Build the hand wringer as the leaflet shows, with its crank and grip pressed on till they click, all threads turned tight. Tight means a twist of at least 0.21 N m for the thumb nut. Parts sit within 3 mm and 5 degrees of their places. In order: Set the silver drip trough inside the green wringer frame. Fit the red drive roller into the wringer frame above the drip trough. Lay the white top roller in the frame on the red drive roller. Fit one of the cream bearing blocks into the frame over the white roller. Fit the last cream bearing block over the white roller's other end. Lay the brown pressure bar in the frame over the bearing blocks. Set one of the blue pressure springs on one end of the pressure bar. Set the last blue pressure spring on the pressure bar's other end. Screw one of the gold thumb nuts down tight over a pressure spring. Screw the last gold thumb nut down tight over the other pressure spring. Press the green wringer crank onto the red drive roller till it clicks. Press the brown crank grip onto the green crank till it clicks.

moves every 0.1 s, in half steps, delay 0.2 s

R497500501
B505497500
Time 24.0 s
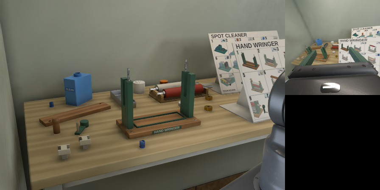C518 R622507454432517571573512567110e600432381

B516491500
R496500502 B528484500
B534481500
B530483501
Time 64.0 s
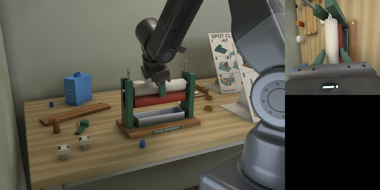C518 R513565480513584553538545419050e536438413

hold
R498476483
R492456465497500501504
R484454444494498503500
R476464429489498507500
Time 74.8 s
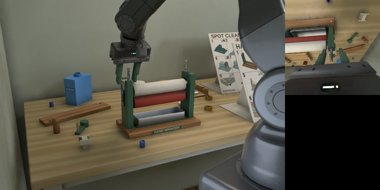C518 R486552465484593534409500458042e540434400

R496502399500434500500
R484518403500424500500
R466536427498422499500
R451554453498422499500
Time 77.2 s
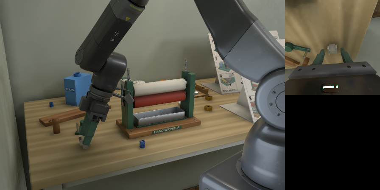C518 R455591438465593488532500405054e508453414

R503500499500500500471
hold
hold
hold
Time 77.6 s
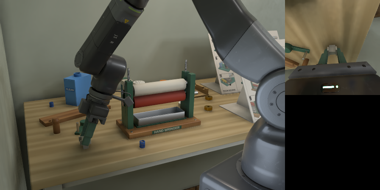C518 R455592438465593488532500405029e507454414

hold
R509474501500502500500
R518448501500508500500
R539432504500518500500
R558428508500526500500
R572426511500532500500
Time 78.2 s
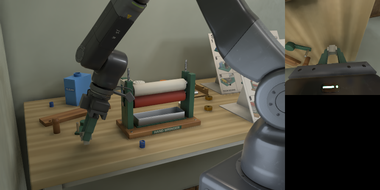C518 R457587438465593489530500405029e511451412

R579426511500536500500
R582426510500538500500
R582426510500538500500
R582428510500538500500
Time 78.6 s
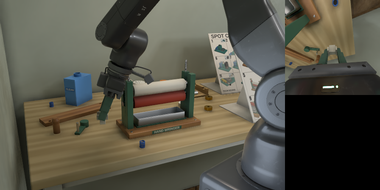C518 R471571440463593497507500400029e529438405

R583428513501538498500
R581432519501538498500
R578438524500538500500
R575446534500538500500
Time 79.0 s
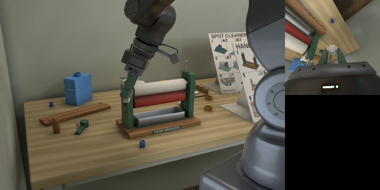C518 R489555443463593508478500402029e552430394

R575454543501538498500
R572462551501538498500
R571470561501538498500
R568478571500538500500
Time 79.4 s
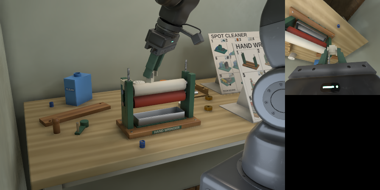C518 R505543449467593518452500412029e568428384

R567486580498538499500
R565494588501538498500
R563498594501538498500
R561502595501538498500
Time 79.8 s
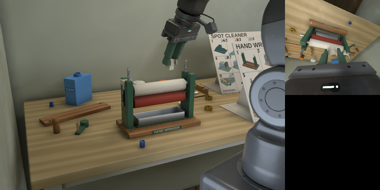C518 R521538464473593526429499430029e570428383

R558506591501536498500
R547518571501528498500
R534528549501518498500
R516526528501510498500
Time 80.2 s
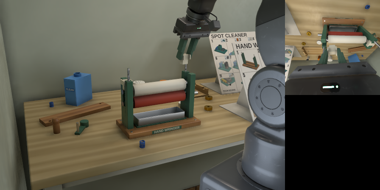C518 R534538483482593532412500452029e565428393

R504520509
hold
hold
hold
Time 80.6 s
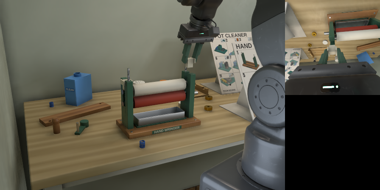C518 R539543490486593534408501460029e562430401

R501500498
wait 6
R501510498
R501520498
R498524499
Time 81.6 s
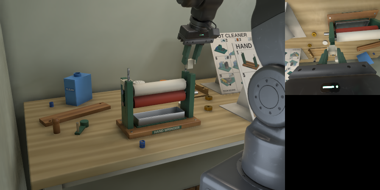C518 R539544490486593534408501460029e561430401

R499522497
R501520498
R501520498
R501518498
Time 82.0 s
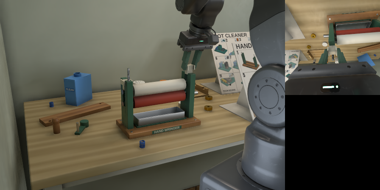C518 R539549490486593534408501460029e560430404

R501514498
R501510498
R503508499
R503506499
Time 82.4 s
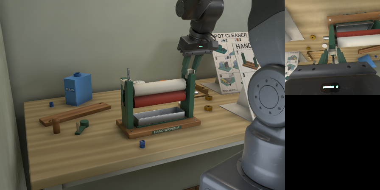C518 R539552490486593534408501460029e559431407

R503508499
R503508499
R501506498
R501502498498500499500
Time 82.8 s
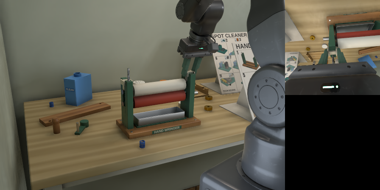C518 R539554490486593534408500460029e558432408

hold
R503500499500500500500
hold
hold
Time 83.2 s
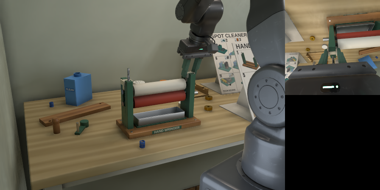C518 R539555490486593533408500460029e558432409

R503500499500500500513
hold
hold
hold
R500498500
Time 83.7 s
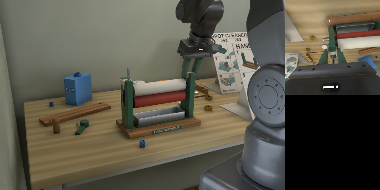C518 R539555490485593533408500460037e558432409

R498498499
hold
hold
hold
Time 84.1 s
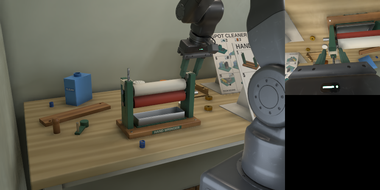C518 R539555490486593533408500460042e558432409

R495476501497504501540
R487458511493510500540
R465466537485520503540
R442486566478528506540
R420504579474534506521
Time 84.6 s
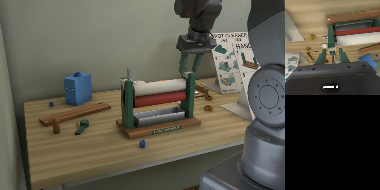C518 R538552491486594532407499462042e558431407

R408514572471538506500
R398524550470540508500
R392532528472540509500
R387538509473538507500
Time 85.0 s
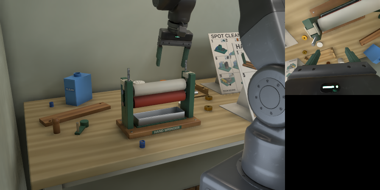C518 R524550505489598519402491485084e548439424

R385542496473538507500
R384544489473536507500
R385546483474536508500
R386546481474536508500
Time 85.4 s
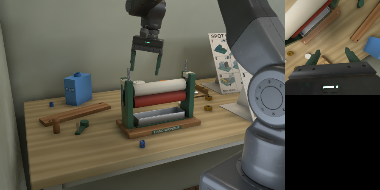C518 R497559510486599498403486521084e534451438

R385544483474536508500
R384544484474536508500
R384544484474534508500
R387544484474534508500
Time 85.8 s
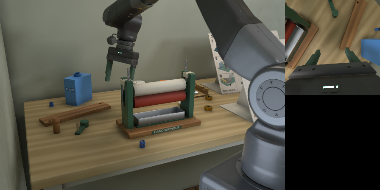C518 R472569507478596484413489549084e521464445

R393544485475532507500
R415542488481526505500
R440538488488518505500
R467526493495510504500
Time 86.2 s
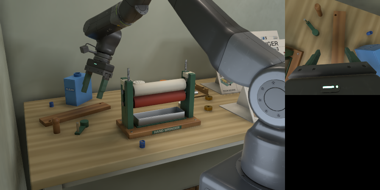C518 R450578504470591473427496568084e509479450

R489516496
R501508498
hold
hold
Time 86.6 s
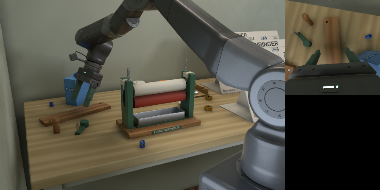C518 R438585502465589470435500576084e504487452

hold
hold
R496518495
R490536494
R488540493
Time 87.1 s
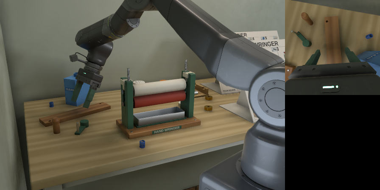C518 R438586502464588470435500576084e504487452

R490532494500500500460
R494520494500502500460
R499508497500502500460
hold
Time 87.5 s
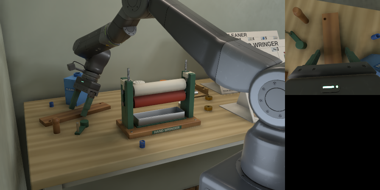C518 R436595501465588470435500576084e501492453

R503498499500500500460
R501498498500500500490
R501498498500500500490
R501498498500500500490
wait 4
R506474497
R516448496
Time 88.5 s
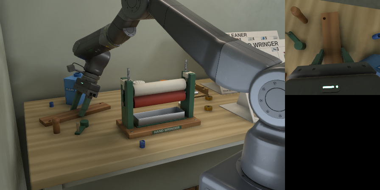C518 R436595501464588470436500577057e501493453

R536432490502504501500
R553430484499506502500
R568426479499506502500
R575426478500508500500
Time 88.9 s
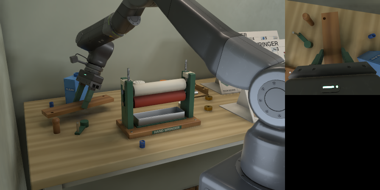C518 R439587500464589471437500578057e505484451

R576426477501508498500
R576426477498508499500
R576426477498508499500
R576426477498508499500
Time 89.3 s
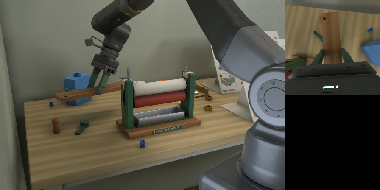C518 R456569495462588473442499582057e516466444

R576426477500508500500
R576428477500508500500
R578428476498510499500
R578430476498510499500
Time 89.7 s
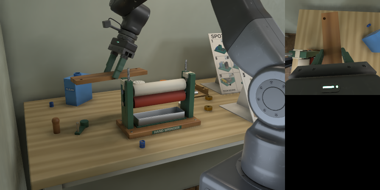C518 R473554490460588476448499585057e529451435

R583434476501508498500
R587442474501508498500
R590456471500508500500
R590470471500508500500
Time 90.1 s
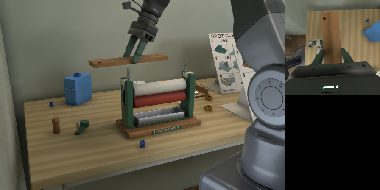C518 R490539485459588479454500589057e543440424

R581486475498508499500
R567500481498506499500
R542508487
R518510492
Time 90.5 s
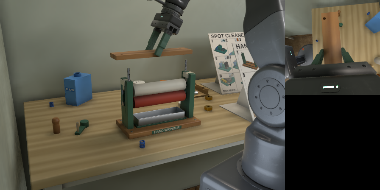C518 R507534480457588481459500591057e554434414

R505508496
R501502498
hold
hold
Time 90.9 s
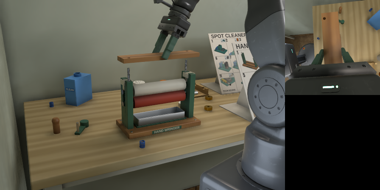C518 R512536478457588481460500592057e556433413

hold
hold
R499498497
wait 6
R501510498
R501524498501502498500
R501522498
R501512498
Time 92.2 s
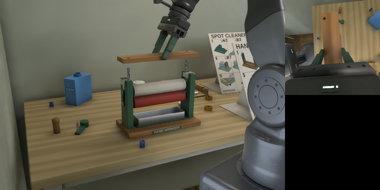C518 R512537478457588481460500592057e556433413

R501506498
R501504498
hold
hold
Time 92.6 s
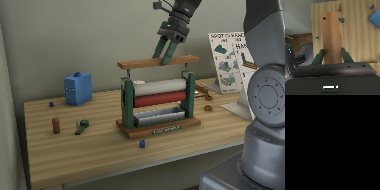C518 R512541478458589482461500592057e555434415

hold
R501516498
R501534498
R501538498
R501532498
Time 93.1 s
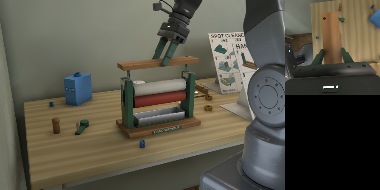C518 R512543478458589482461500592057e555434416

R501522498
R501510498
hold
hold
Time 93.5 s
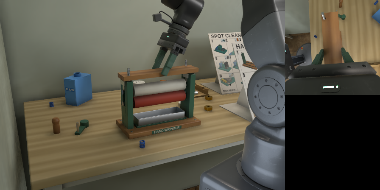C518 R512550478458589481461501592057e553436420

hold
R499498497500500500515
hold
R501498498
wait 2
